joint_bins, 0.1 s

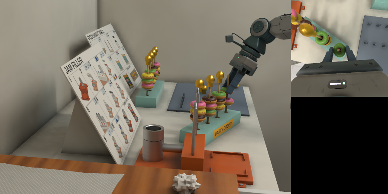R joints -84 65 -94 132 95 60 122, 506 119 122, 50 4 -87, 2 -100 -4, 40. Torso joints 520. Base. Camera 923 1522 485, -9 -96 -27, -100 9 2

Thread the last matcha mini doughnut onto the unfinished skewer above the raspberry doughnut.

130 128 131 128 131 128 126 90 128 128 128 128
